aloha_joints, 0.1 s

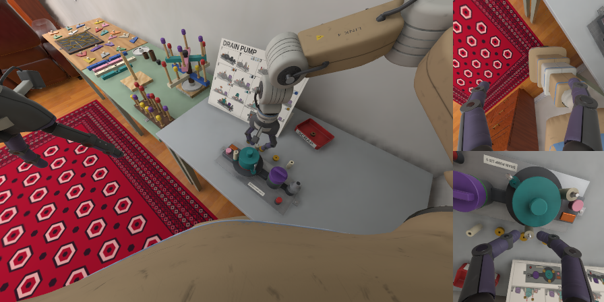R joints 105 17 -117 102 -66 9 122, 368 -194 104, 2 1 -100, 63 78 2, 26, tips 0 -22 146, 0 21 146. L joints 151 40 -122 131 -67 41 -93, 265 241 307, 0 0 -100, 0 -100 0, 126, tips 0 75 146, 0 -74 147. Torso joints 569. Base. Camera 68 -40 567, 53 -6 -84, -15 -99 -2
[2.636, 0.697, -2.123, 2.294, -1.174, 0.712, -1.623, 1.00, 0.000, 0.075, 0.146, 0.000, -0.074, 0.147, 1.840, 0.301, -2.036, 1.781, -1.156, 0.155, 2.137, 0.21, 0.000, -0.022, 0.146, 0.000, 0.021, 0.146, 0.569, 0.000, 0.000, 0.000]

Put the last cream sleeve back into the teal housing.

[2.639, 0.696, -2.122, 2.293, -1.176, 0.714, -1.624, 1.00, 0.000, 0.075, 0.146, 0.000, -0.074, 0.147, 1.916, 0.327, -2.027, 1.827, -1.177, 0.218, 2.014, 0.33, 0.000, -0.030, 0.146, 0.000, 0.030, 0.146, 0.568, 0.000, 0.000, 0.000]
